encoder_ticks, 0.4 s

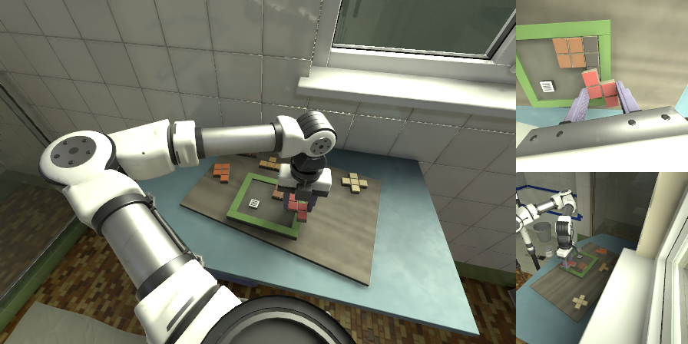R joints -65 101 85 131 79 87 110, 596 -11 76, 0 0 -100, 6 -100 0, 49. Torso joints 543. Base. Camera 248 17 555, 67 15 -73, 21 -98 0
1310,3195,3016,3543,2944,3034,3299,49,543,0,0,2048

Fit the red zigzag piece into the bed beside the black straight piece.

1262,3174,3027,3547,2967,3041,3460,40,544,0,0,2048
